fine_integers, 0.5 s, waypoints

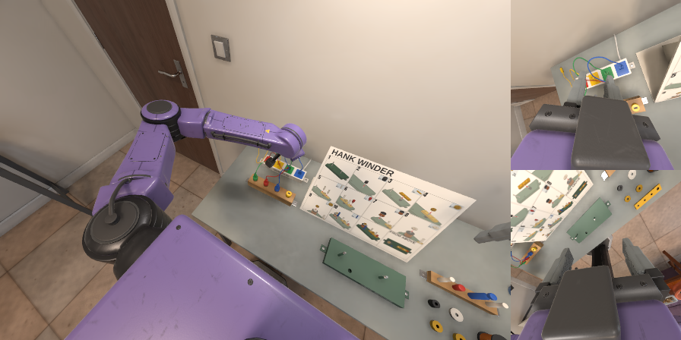R 380 -330 384, 0 0 -100, -48 -88 0, 94. L 567 150 215, 62 7 -78, -41 -82 -39, 36. Base. Camera 111 38 715, 48 30 -82, 53 -85 0
38022,-32984,38415,-30408,7847,4,9400,56653,15013,21462,-26342,7813,-8849,3580,0,0,0

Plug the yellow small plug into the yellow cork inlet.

38047,-32979,38399,-30413,7845,-3,9400,59261,24787,22003,-20407,15395,-6057,3580,-2,-1,2
